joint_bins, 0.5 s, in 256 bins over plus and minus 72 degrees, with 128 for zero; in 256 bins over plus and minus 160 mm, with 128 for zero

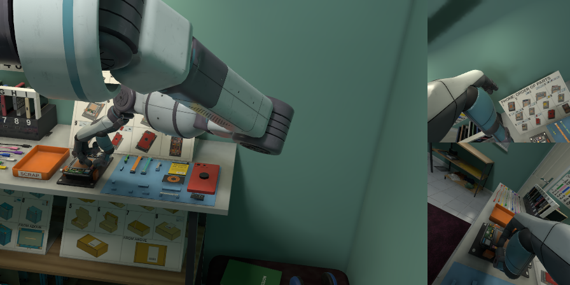R joints 57 40 -71 98 75 -51 -32, 587 -37 35, 0 0 -100, 19 98 0, 0, tips 24 47 133, 28 69 136, 8 55 81. L joints 88 23 -55 101 47 -105 58, 726 -4 509, 0 0 -100, -100 0 0, 119, tips 22 14 152, 30 -130 154, 6 -130 154. Torso joints 552. Camera -634 -375 707, 91 -1 -42, 2 -100 7

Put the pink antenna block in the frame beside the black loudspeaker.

128 128 128 128 128 128 128 0 128 128 128 128 128 128 128 128 128 128 128 128 128 128 128 128 255 128 128 128 128 128 128 128 128 128 128
